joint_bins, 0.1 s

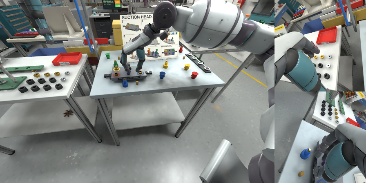R joints 123 83 -76 125 98 -62 -4, 606 -315 91, 2 0 -100, 69 73 1, 23, tips 21 37 153, 34 80 155, 9 80 154. L joints 138 24 -74 99 68 -98 70, 768 -45 265, 0 0 -100, -100 0 0, 119, tips 22 14 152, 30 -130 154, 6 -130 154. Torso joints 284. Base. Camera 240 -51 375, 55 -44 -71, -62 -78 0

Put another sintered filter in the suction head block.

124 131 127 130 129 131 122 49 128 128 128 128 128 128 128 128 128 128 128 128 128 128 128 128 255 128 128 128 128 128 128 128 128 128 128 128 128 128
